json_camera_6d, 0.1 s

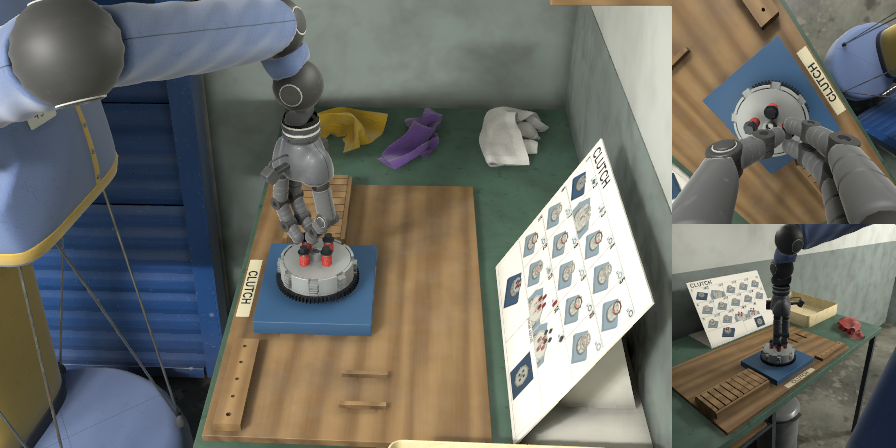R -46 11 1564, 4 83 56, -71 -38 60, 0, tips 0 -10 176, 15 9 178, -15 8 178. Base. Camera 1805, -3 -83 -56
{"arm": {"position": [-0.046, 0.011, 1.564], "rotation": [-0.708, 0.418, -0.569, -0.705, -0.376, 0.601], "gripper": 0.000, "thumb": [0.000, -0.010, 0.176], "index": [0.015, 0.009, 0.178], "middle": [-0.015, 0.008, 0.178]}, "base": [0.000, 0.000, 0.000]}

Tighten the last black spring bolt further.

{"arm": {"position": [-0.049, 0.010, 1.563], "rotation": [-0.938, 0.222, -0.265, -0.343, -0.513, 0.786], "gripper": 0.000, "thumb": [0.000, 0.000, 0.172], "index": [0.015, 0.002, 0.174], "middle": [-0.015, 0.000, 0.175]}, "base": [0.000, 0.000, 0.000]}
